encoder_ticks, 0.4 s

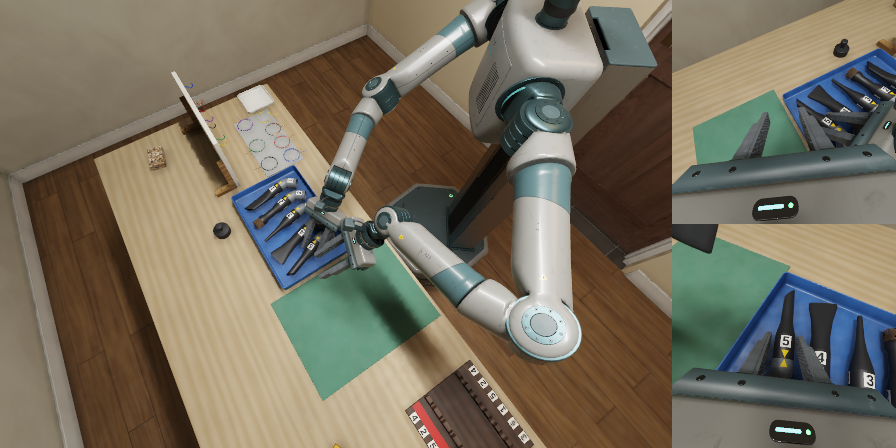R joints 58 -20 -85 57 -135 48 23, 584 414 24, 29 58 -76, 86 -51 -6, 47. L joints 92 87 -113 134 29 -65 -95, 527 508 164, 65 24 -72, 33 -94 -1, 54. Torso joints 749. Camera 449 768 995, 6 -42 -90, -99 -12 -1
2710,1815,1086,2695,507,2593,2310,47,3096,3041,757,3575,2378,1312,964,54,749

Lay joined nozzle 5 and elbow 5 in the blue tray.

2719,1821,1091,2714,511,2609,2317,47,3096,3041,757,3575,2378,1312,964,54,749
